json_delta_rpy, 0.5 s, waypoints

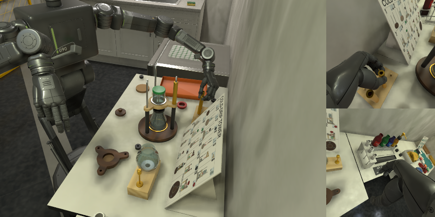R 480 -266 342, 0 0 -100, 94 -34 0, 69, tips 16 5 124, 21 90 125, 4 89 125, -10 40 66, -21 39 60. L 536 414 124, -10 -49 -87, -98 20 0, 10, tips 16 -36 125, 22 -61 123, 3 -61 122, -10 -40 66, -21 -39 60. Base. Camera 1048 -465 803, -52 60 -61, 73 68 4

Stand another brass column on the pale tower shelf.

{"right": {"position": {"x": -0.3, "y": -0.1, "z": 0.1}, "thumb": {"thumb_x": -0.1, "thumb_y": 0.2, "thumb_z": 0.0}, "middle": {"middle_x": 0.1, "middle_y": -0.7, "middle_z": 0.8}, "ring": {"ring_x": -0.5, "ring_y": -0.3, "ring_z": -0.1}, "little": {"little_x": 0.2, "little_y": 0.0, "little_z": 0.1}}, "left": {"position": {"x": -47.9, "y": -64.5, "z": 163.2}, "rotation": {"roll": 1.5, "pitch": -1.5, "yaw": -0.4}, "grip": 0.00, "thumb": {"thumb_x": 0.1, "thumb_y": -15.8, "thumb_z": -5.4}, "index": {"index_x": -0.8, "index_y": 6.7, "index_z": -2.5}, "middle": {"middle_x": 0.8, "middle_y": 7.4, "middle_z": -3.4}, "ring": {"ring_x": 0.0, "ring_y": 0.1, "ring_z": 0.3}, "little": {"little_x": -0.5, "little_y": 0.0, "little_z": 0.2}}, "base": {"forward": 0.0, "left": -0.1, "turn_left": 0.0}}
